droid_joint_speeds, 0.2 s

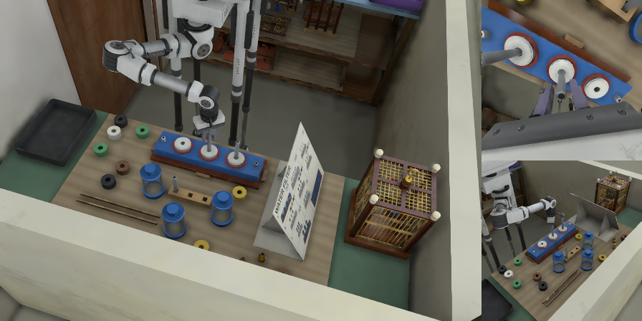R joints 40 105 -89 132 -78 80 51, 556 164 167, -1 1 -100, 65 -76 -1, 32. Torso joints 665. Base. Camera 1562 504 1446, -59 -12 -80, -29 96 7

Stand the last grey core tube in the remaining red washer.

[0.02, 0.10, 0.26, -0.13, 0.26, 0.16, -0.11, 0.68, 0.002, 0.000, 0.000, 0.00]
